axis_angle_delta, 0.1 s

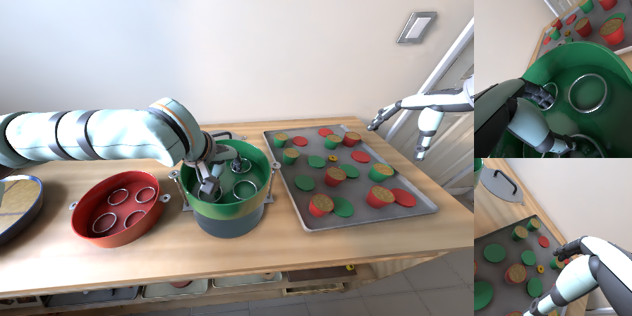R 499 -287 214, -1 0 -100, 95 31 0, 81, tips 13 -10 103, 18 89 104, 3 90 105. L 466 51 115, 1 2 -100, -81 58 0, 56, tips 13 -6 104, 18 -74 106, 4 -75 105. Base. Head 4 29. Camera 216 5 417, 72 6 -69, 7 -100 -2

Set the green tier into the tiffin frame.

right position: 0.0 0.0 0.0
left position: 0.0 0.0 -0.4; gripper: 4.2; thumb: 0.1 -2.8 -0.5; index: 0.0 1.8 -0.1; middle: 0.0 1.1 -0.1
head: 0.0 0.1
